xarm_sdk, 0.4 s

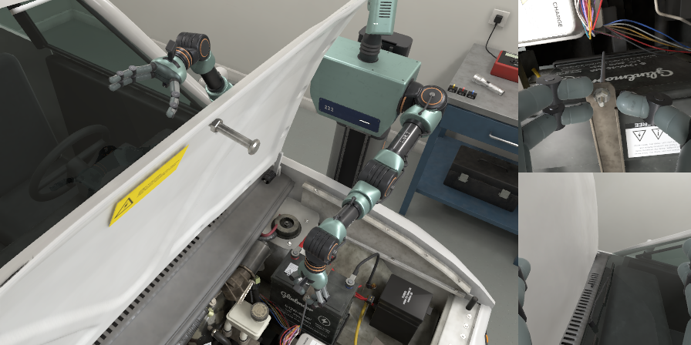R 796 -278 1474, 98 16 -7, 17 -95 26, 126, tips 0 -75 146, 12 74 147, -12 74 147. L 706 170 914, 7 -1 -100, -19 -98 -1, 18, tips 0 18 130, 12 -17 130, -12 -16 131. Camera 1393 377 2059, -63 -36 -69, -53 84 5
right.set_servo_cartesian([796.3, -277.8, 1474.4, 104.6, -74.3, 85.3])
right.set_gripper_position(850)
right.move_thumb(0.0, -74.9, 145.6)
right.move_index(11.5, 73.6, 146.7)
right.move_middle(-11.5, 73.6, 146.7)
left.set_servo_cartesian([705.9, 170.2, 913.6, -179.6, -4.0, -11.1])
left.set_gripper_position(119)
left.move_thumb(0.0, 18.1, 129.7)
left.move_index(11.5, -16.8, 130.5)
left.move_middle(-11.5, -16.4, 130.6)

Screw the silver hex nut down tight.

right.set_servo_cartesian([796.5, -277.4, 1474.3, 104.6, -74.3, 85.3])
left.set_servo_cartesian([706.5, 171.9, 913.4, -180.4, -4.3, 0.0])
left.set_gripper_position(117)
left.move_thumb(0.0, 17.6, 129.7)
left.move_index(11.5, -16.4, 130.3)
left.move_middle(-11.5, -16.2, 130.8)
